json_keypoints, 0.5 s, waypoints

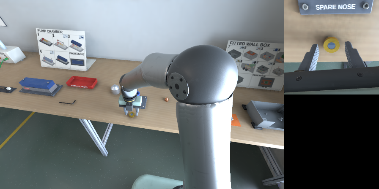R 402 289 31, 0 0 -100, 7 -100 0, 49. Base. Head 10 46. Camera 12 163 594, 69 12 -72, 17 -99 0
{"arm": {"points": [401.6, 289.3, 151.3, 399.2, 323.7, 31.3, 404.4, 254.6, 31.4]}, "base": [0.0, 0.0, 0.000], "head": [0.168, 0.798]}

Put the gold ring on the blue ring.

{"arm": {"points": [402.0, 290.3, 139.0, 399.7, 324.7, 19.0, 404.8, 255.7, 19.1]}, "base": [-0.1, 0.0, 0.000]}
